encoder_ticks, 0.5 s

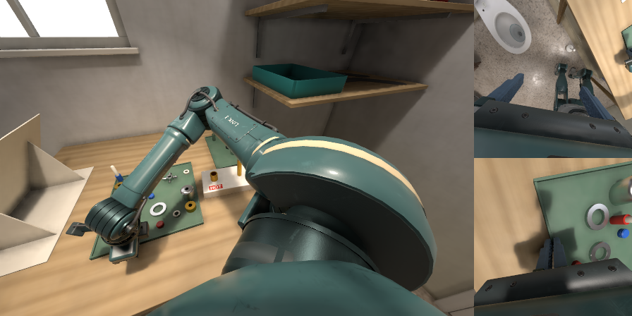R joints 97 31 -118 119 -119 68 47, 427 -112 841, 35 -4 -94, 70 -65 28, 5. L joints -6 125 37 118 -45 96 -136, 307 281 1162, 0 0 -100, 0 -100 0, 110. Torso joints 365. Base. Head -61 38. Camera 72 -75 1306, 39 -69 -61, -87 -49 0
3146,2406,703,3400,690,2827,2588,5,1985,3467,2475,3390,1532,3142,501,110,365,0,0,2048,1360,2479

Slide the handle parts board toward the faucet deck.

3127,2289,725,3464,681,2906,2752,0,1987,3468,2476,3386,1534,3146,499,110,363,0,0,2048,1360,2479
